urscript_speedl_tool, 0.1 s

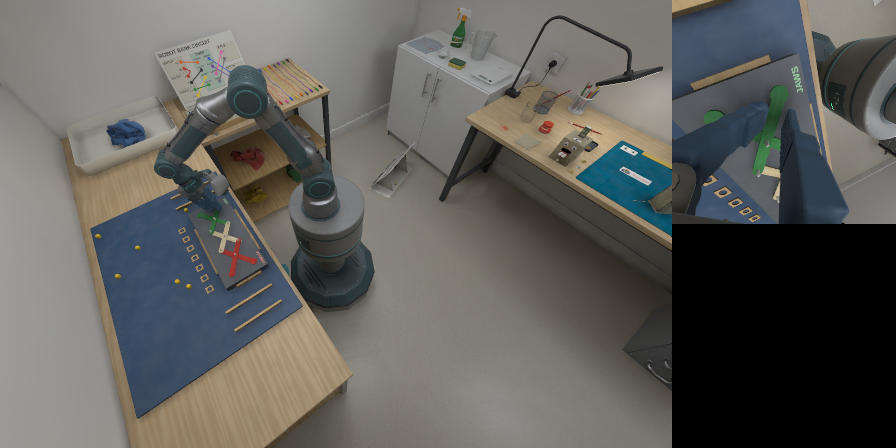R -495 875 682, 28 96 1, 96 -28 0, 21. Base. Camera 1778, -2 83 56, 100 2 0

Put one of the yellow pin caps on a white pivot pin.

speedl(in_tool([-0.114, -0.024, -0.044, 0.00, -0.01, 0.04]), a=5)
rq_move(195)
set_base([0.000, 0.000, 0.00])
